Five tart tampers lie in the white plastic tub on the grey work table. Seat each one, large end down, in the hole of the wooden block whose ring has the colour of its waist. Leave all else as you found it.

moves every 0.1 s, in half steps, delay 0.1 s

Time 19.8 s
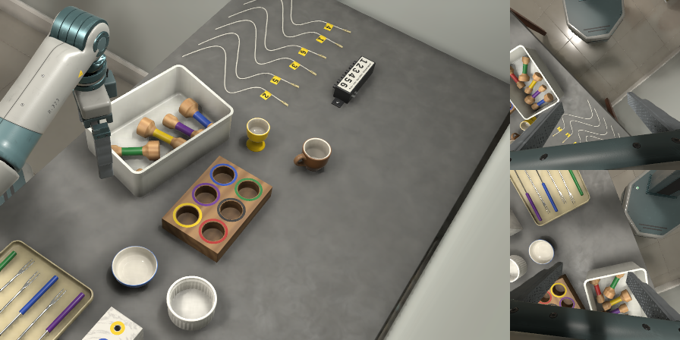C552 R453752448500600500461500592128e409710380 L457719558500600500461500592128e390665610

R498498500 L496498501
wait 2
Re500496500 Le506500499
hold
Re500492498 L498500502e507494503
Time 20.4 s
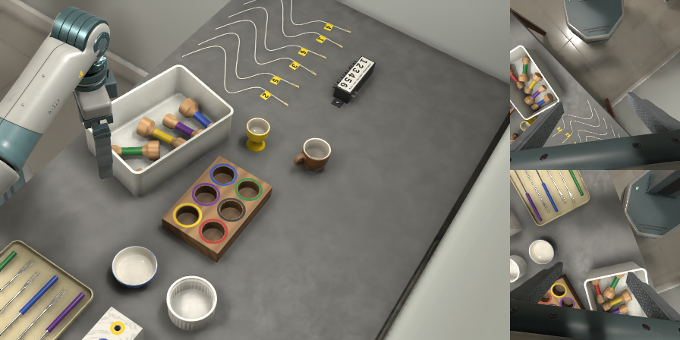C552 R453752448500600500461500592128e409709380 L457718558500600500461500592128e391665610

Re502492498 Le507490503
R496500501e502490498 Le507486505
Re500490498 L496500501e507486505
Re500486498 Le507486507
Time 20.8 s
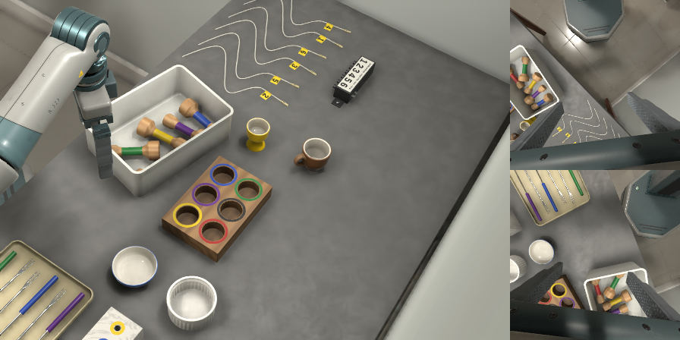C552 R453752448500600500461500592128e409708380 L457719558500600500461500592128e391662611

Re500484498 Le507484507
Re499482496 Le509482506
Re499482496 Le510480508
Re499480496 Le510478508
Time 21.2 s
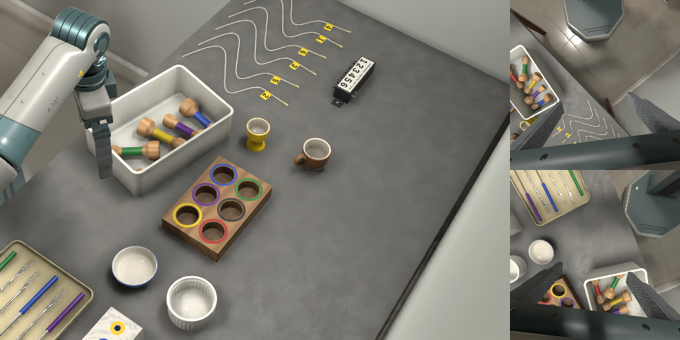C552 R453752448500600500461500592128e409705379 L457719558500600500461500592128e392659613

Re499478496 Le510476508
Re499476496 Le510476508
Re499474496 Le512474508
Re497470496 Le512474508
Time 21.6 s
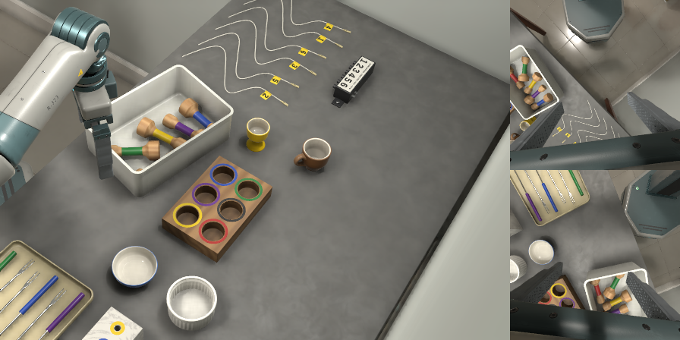C552 R453752448500600500461500592128e408701378 L457719558500600500461500592128e393654615

Re497470496 Le512474508
Re497470496 Le512474508
Re500468498 Le514474507
Re498464498 Le514472507
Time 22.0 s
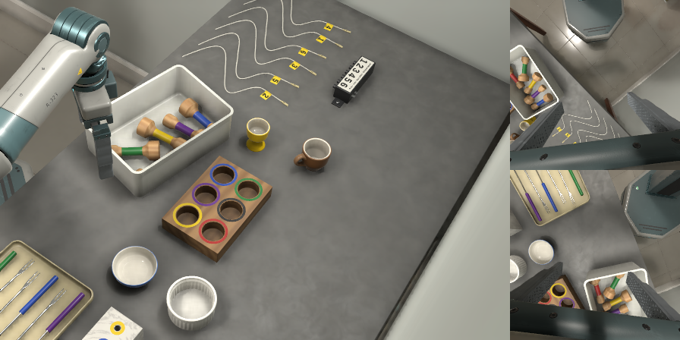C552 R453752448500600500461500592128e408696378 L457719558500600500461500592128e395649617

Re498462498 Le513472505
Re500462498 Le513474505
Re500460500 Le513474505
Re500458500 Le513474503
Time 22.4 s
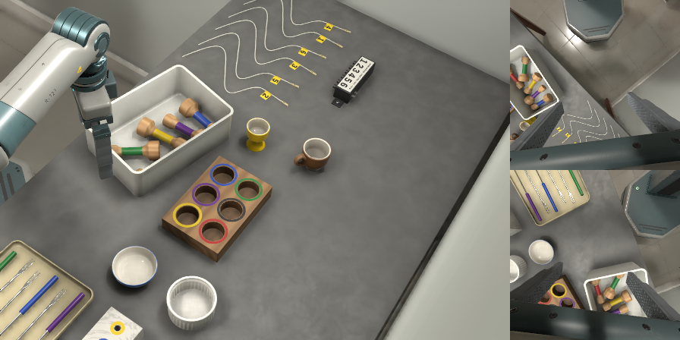C552 R453752448500600500461500592128e407689377 L457719558500600500461500592128e397643618

Re500458500 Le513474503
Re502456500 Le513476503
Re502454502 Le515476501
Re504452501 Le513476502
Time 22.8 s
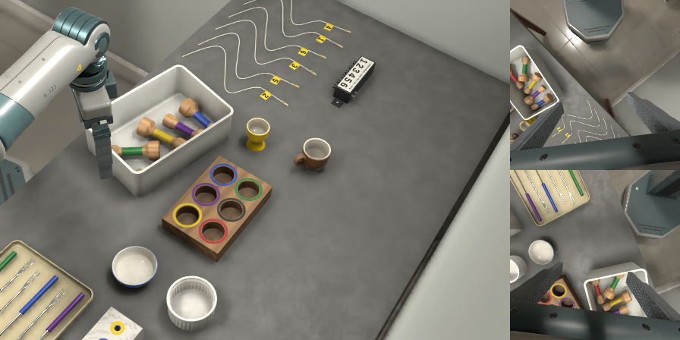C552 R453752448500600500461500592128e407682377 L457719558500600500461500592128e399638619

Re505452503 Le513476502
Re507452503 Le515476501
Re507448505 Le514476499
Re509448504 Le514478499
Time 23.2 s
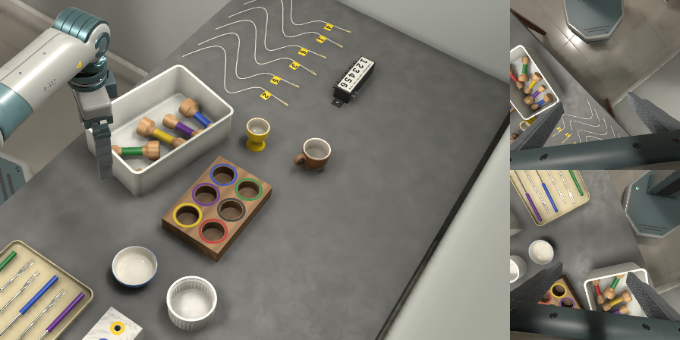C552 R453752448499600500461500592128e408673377 L457719558500600500461500592128e401633620

Re511448506 Le514478499
Re512446508 Le514476499
Re514442509 Le514476497
Re516442509 Le514478497
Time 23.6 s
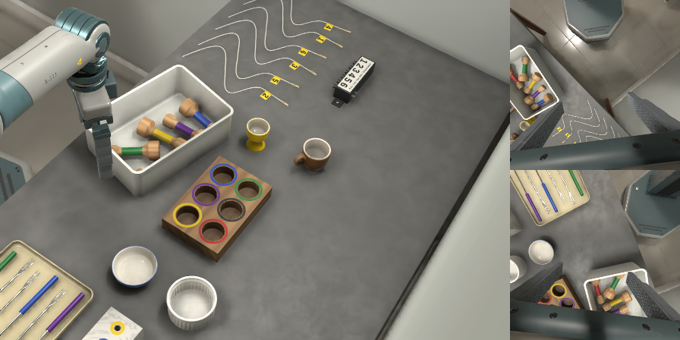C552 R453752448499600500461500592128e410664378 L457719558500600500461500592128e403628620

Re517446511 Le512478498
Re516452509 Le512482498
R496496503e516458509 Le509486496
Re514462509 Le509488496
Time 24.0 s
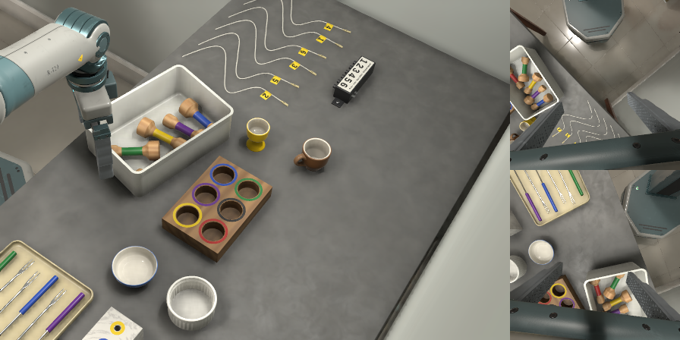C552 R453752448500600500461500592128e412656380 L457719558500600500461500592128e404624620

R498494500e514468509 L496496501e507490496
Re514470507 Le507490496
Re512474508 Le507492496
hold
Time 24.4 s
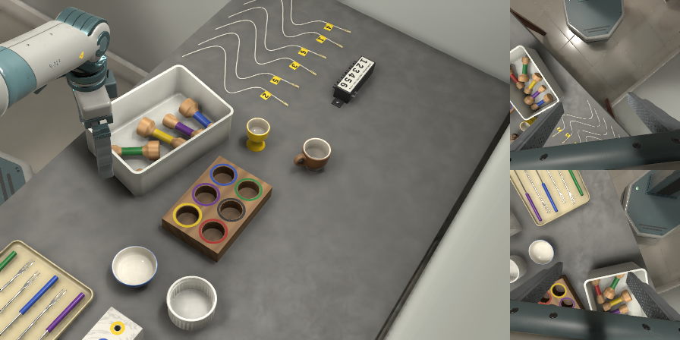C552 R453752448500600500461500592128e414650381 L457719558500600500461500592128e405622620

Re512480508 Le505496497
hold
Re509484506 Le505496497
hold
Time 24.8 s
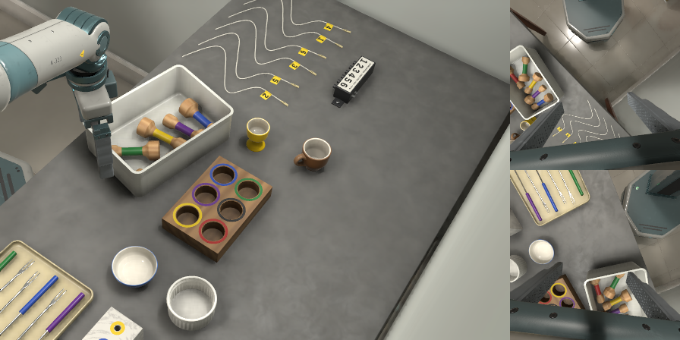C552 R453752448500600500461500592128e415648381 L457719558500600500461500592128e406621620

hold
hold
hold
R498500511499502494500 L493496516
R499508523500506488500 L487496535
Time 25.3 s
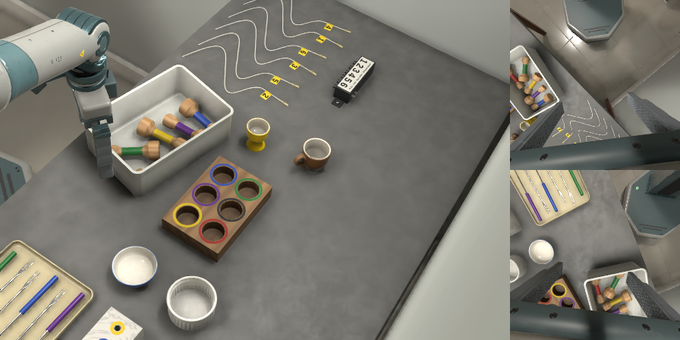C552 R453752448500600500461500592128e415648382 L457719558500600500461500592128e406621619

R501520547500514478500e538502525 L479496568
R504530569501520467460e555514540 L472498592
R505538587502524459460e583520565 L474498591
R505542595503526454460 L478498574
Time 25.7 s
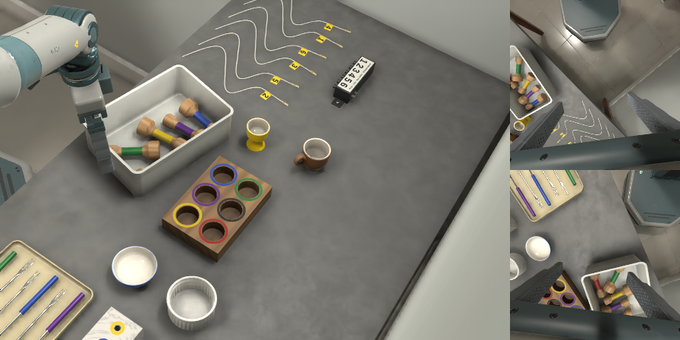C552 R454756456515599498470506595102e424649388 L454719570500600500461500592128e400620631

R507548596503526453460 L486498544
R511556592505526454460 L492498520
R514566577505520462480e580598612
R516576556505514473500e542608577
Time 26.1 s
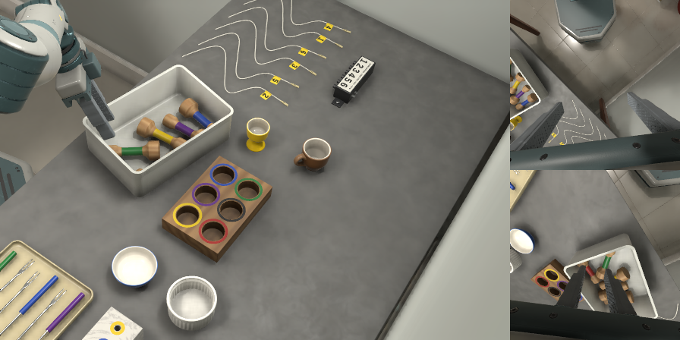C552 R456764471538592495486511598037e439656404 L452719577500600500461500592128e398620635

R514570530503508483500e510594539
R510552510e489570508
R506528501e487538495
hold
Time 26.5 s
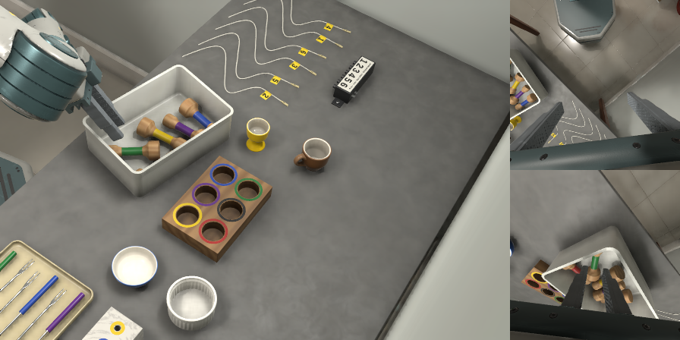C552 R459777478549587493494511599029e443674413 L452718577500600500461500592128e398619635

R500502500
hold
hold
hold
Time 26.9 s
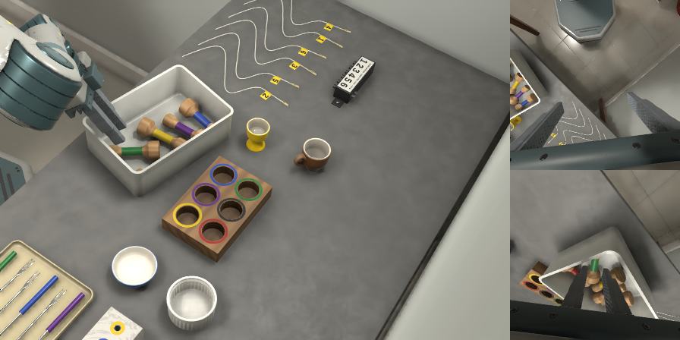C552 R459778478549587494494510599029e443675413 L452719578500600500461500592128e398620635

hold
R496496501
R494494501 L494496501
hold
hold
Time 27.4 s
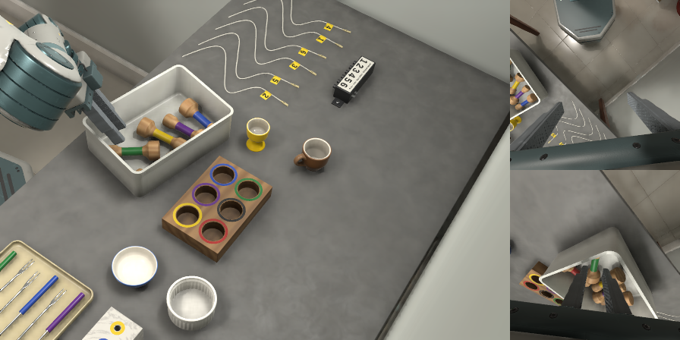C552 R459778478549587494494510599029e443675412 L452718577500600500461500592128e398619636

hold
R506506499
R514518497
R522538496 L496498501
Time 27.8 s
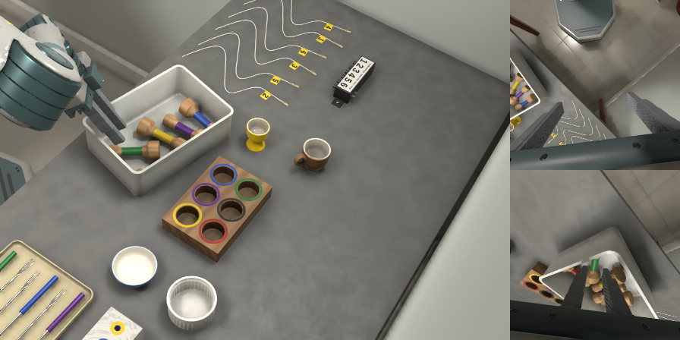C552 R460779478549587494494510599029e443675413 L452718577500600500461500592128e397619636

R528552496
R528554496e508518521
R526548497e508516521
R518534498
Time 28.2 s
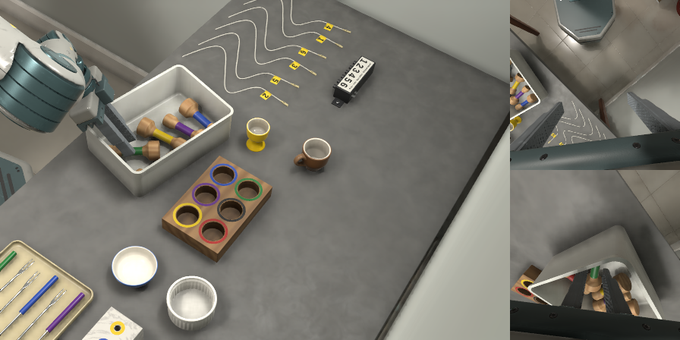C552 R465789477549587494494511599029e444678415 L452718577500600500461500592128e397619636

R510522498
hold
R500502500
hold
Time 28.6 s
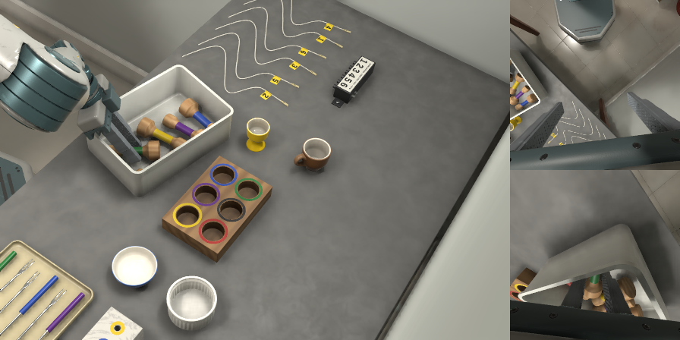C552 R467792477549587494494510599029e444679416 L451718577500600500461500592128e397619636

R498498502500502500471
hold
hold
hold
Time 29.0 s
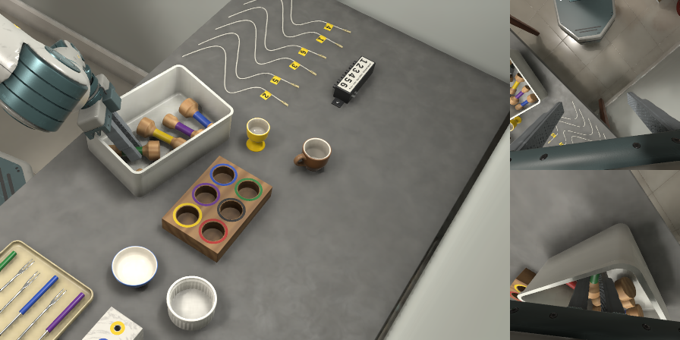C552 R467792477549587493495510599017e444680416 L451718577500600500461500592128e397619636

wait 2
R498480500
R498460500
R498424500
R498396500498498500500e497444474
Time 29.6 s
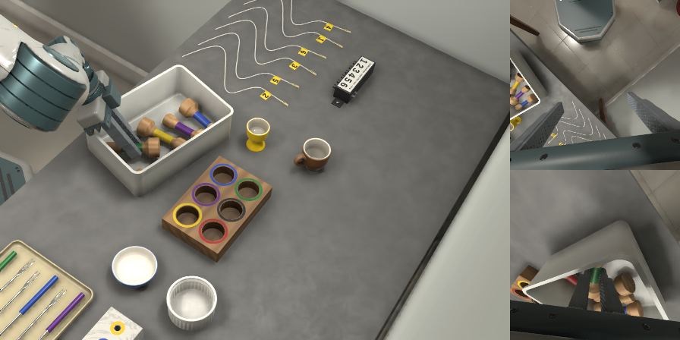C552 R467786477548587493495510599017e443677414 L452718577500600500461500592128e397619636

R502380500494494499500e499432474
R508384498487490498500e505432485
R519404494477478497500e507446494
R532428487465468497500e507474507
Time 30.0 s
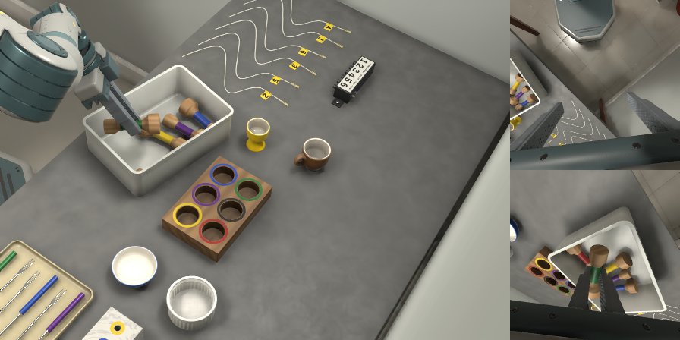C552 R468766476550586491488517598017e443665410 L451718577500600500461500592128e397619636

R543456483450456496500e519484523
R551478481442448494500e523502534
R555490481437442492500e524508538
R555496481437442492500e518514529
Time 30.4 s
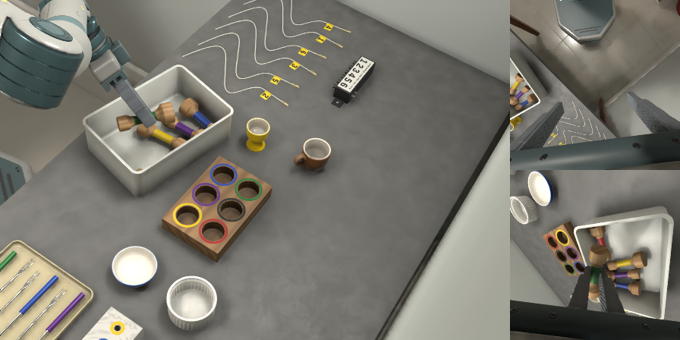C552 R476761473555581481465543584017e445663412 L452718577500600500461500592128e397619636

R555496479437442492500e513516524
R555496479438442494500e505524515
R555496481438440494500e497530507
R555496481438440494500e494528501
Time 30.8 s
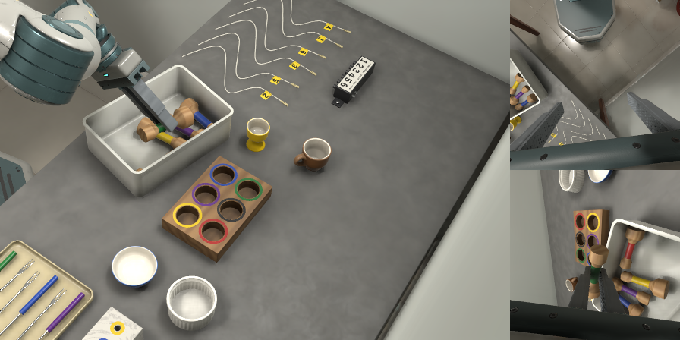C552 R488761469567569474442571539017e447668416 L451718577500600500461500592128e397619636

R555496481437440492500e491526494
R555496481437440492500e487522486
R555496479437440492500e484518481
R555494481437440492500e480512473
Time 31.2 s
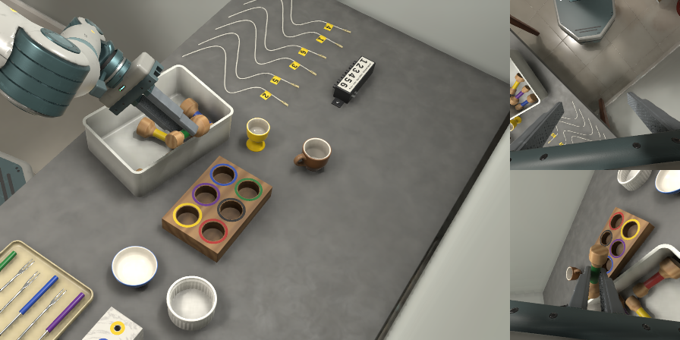C552 R498761465579556476440579486017e445671414 L451718577500600500461500592128e397619636

R553496481438440494500e475512468
R553496481438440494500e472508463
R553496481438440494500e470506461
R555496481437440492500e474496464
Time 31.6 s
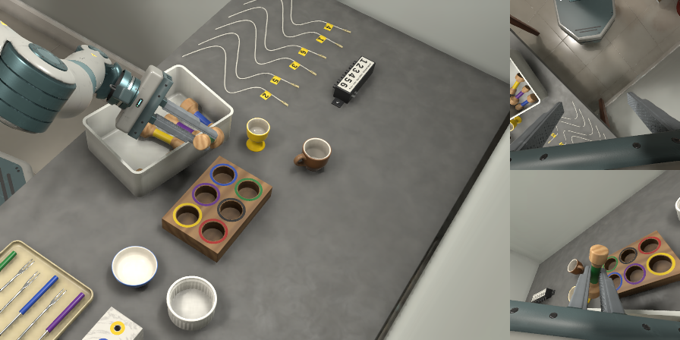C552 R508761462588546487456565438017e440673408 L451718577500600500461500592128e397619636

R553496481438440494500e472496465
R553498481438440494500e475490466
R553504481438440494500e475494468
R553514479438440494500e483494479
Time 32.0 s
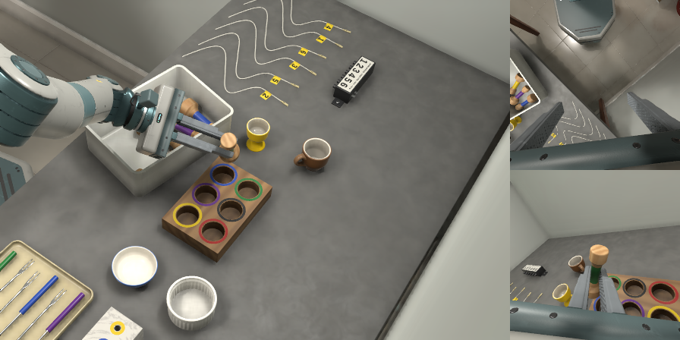C552 R519761458591541503487536408017e435672402 L451718577500600500461500592128e397619636

R547534482444444495500e493506493
R542550483450452496500e496520503
R528552488463464497500
R519540492475476499500
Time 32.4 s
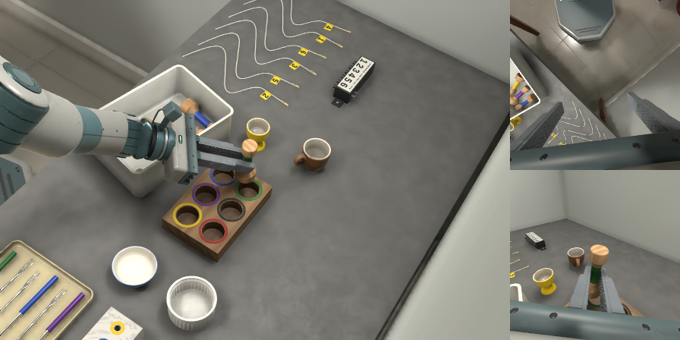C552 R527769455589542517517505402017e434674401 L451718577500600500461500592128e397619636

R507522496488488500500
R500508498494496501500
hold
hold
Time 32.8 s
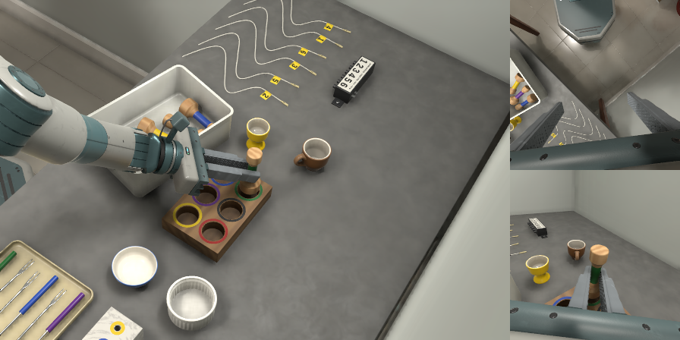C552 R528772454588543520522499402017e434675402 L451718577500600500461500592128e397619636

hold
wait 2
R499496504
hold
hold
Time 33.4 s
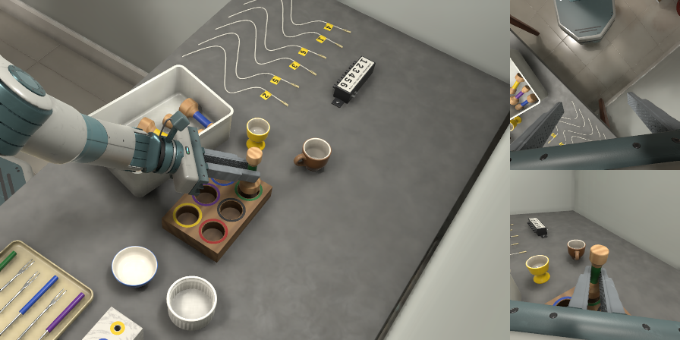C552 R528772455588543520522499402017e435675402 L451718577500600500461500592128e397619636

R498496502
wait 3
R496500499500500498500
R495502497
R493510497502500498500
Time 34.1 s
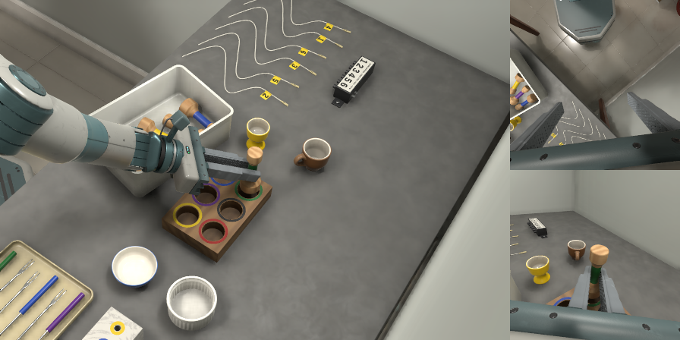C552 R528772455588543519522499402017e435676402 L451718577500600500461500592128e397619636

R496514499
R496522501500500498500
R498526500
R496528501
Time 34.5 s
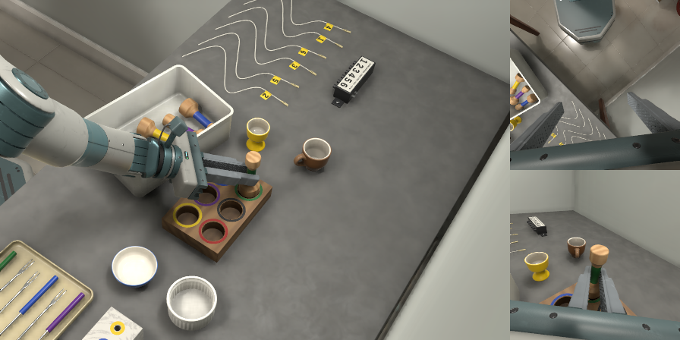C552 R528776454589542520522499402017e435679404 L451718577500600500461500592128e397619636

R498526500
R498520500
R498512500
R498504500
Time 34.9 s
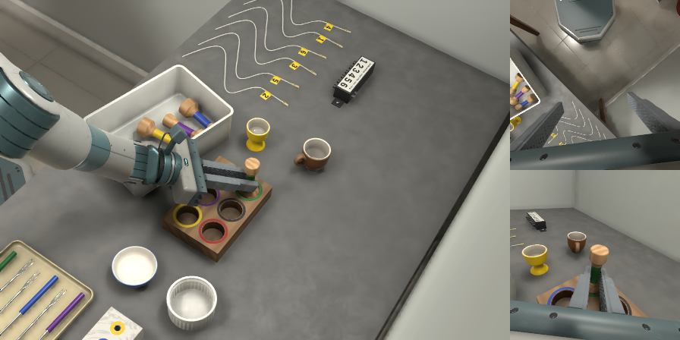C552 R528781454589542520522499402017e436682406 L451718577500600500461500592128e397619636

hold
hold
R496500501500500500524
hold
hold
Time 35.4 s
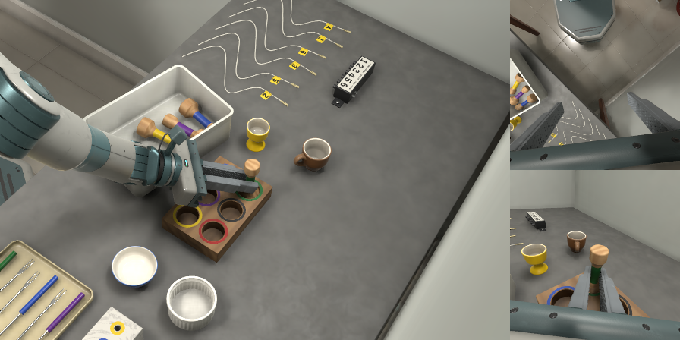C552 R528781454589542520522499402025e436682406 L451718577500600500461500592128e397619636

R498496502
R494488501
R487474498
R475452497
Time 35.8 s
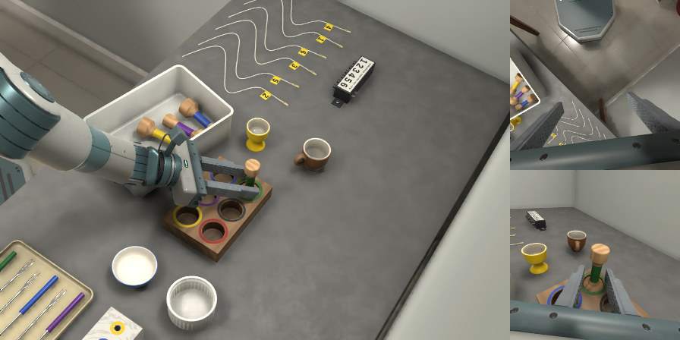C552 R528781454589542520522499402041e435681405 L451718577500600500461500592128e397619636

R464432493500500502500
R459426500504502507500e479444457
R461436508508508517500
R466456525512512528500
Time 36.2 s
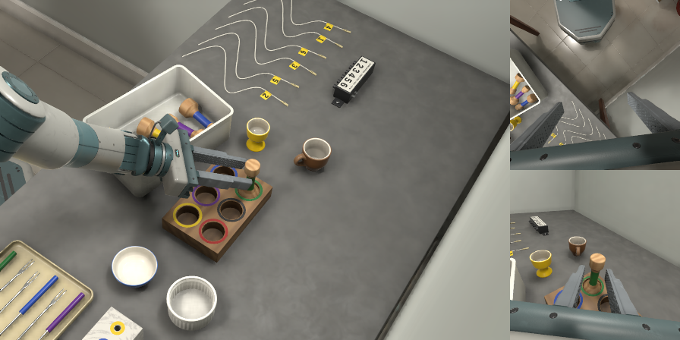C552 R522770454588544519521501402041e431672397 L451718577500600500461500592128e397619636

R472480541515518542500
R474494552519522551500
R473500559520524557500
R473500559520524559484
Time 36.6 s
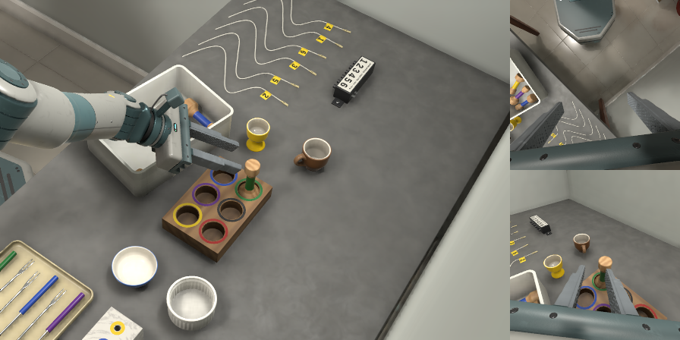C552 R518767459578560515510512401041e433666398 L451718577500600500461500592128e397619636

R473500557520524559500
R474498554520524557500e556434562
R476498552519522553500
R477496548518522549500e545456560
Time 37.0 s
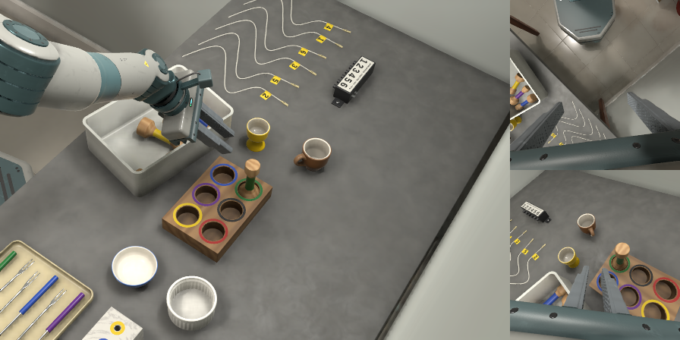C552 R513767470552584515487525404025e443653408 L451718577500600500461500592128e397619636

R479496545516522548500e534480548
R477498548516522548500e524508538
R475500550519522551500e521532534
R472498555521524555500e522536538
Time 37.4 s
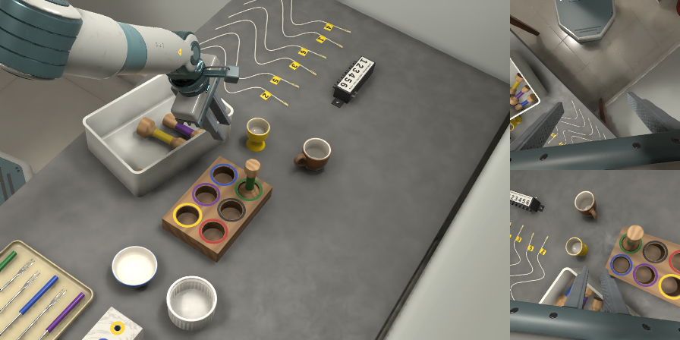C552 R510767478528594518466528410025e447653414 L451718577500600500461500592128e397619636

R469498559522524559500e526544548
R468504566522524559500e531550561
R467514566522524557500e530564565
R470532563520522549500e524568567
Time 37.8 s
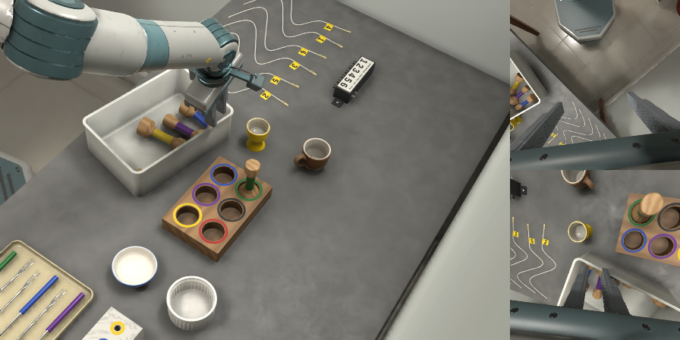C552 R506768488498596529444523420025e451660423 L451718577500600500461500592128e397619636

R472550553516516538500e519576565
R479550537511510524500e513562554
R486540521505506513500
R492520510
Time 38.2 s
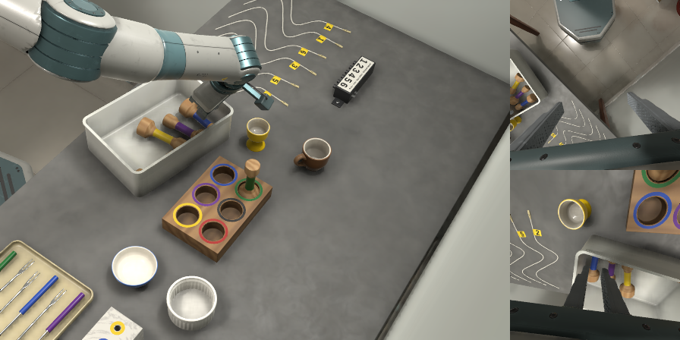C552 R502777496480590538433516428025e454671431 L452718577500600500461500592128e397619636

hold
hold
R498498500
hold
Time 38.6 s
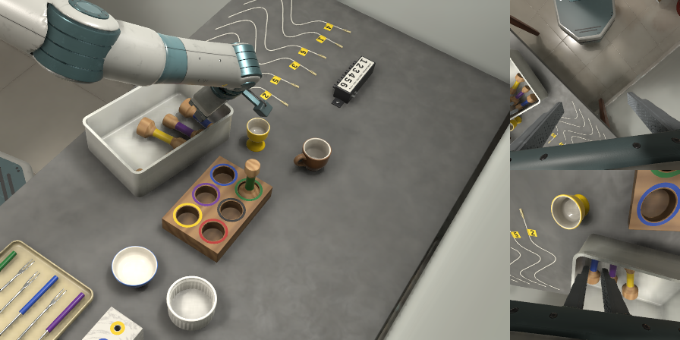C552 R501778497479590539432515428025e454671432 L451718577500600500461500592128e397619636

R498500500
R493506506500500498500
R488516513499500496500
R486534519
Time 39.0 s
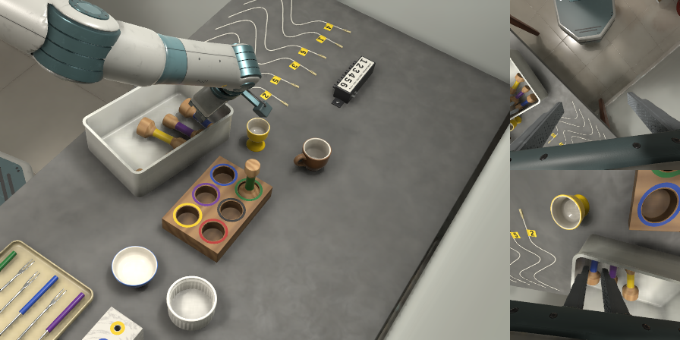C552 R501780498480590538432516428025e454672432 L451718577500600500461500592128e397619636

R484548524
R484552524
R488546521
R491532514
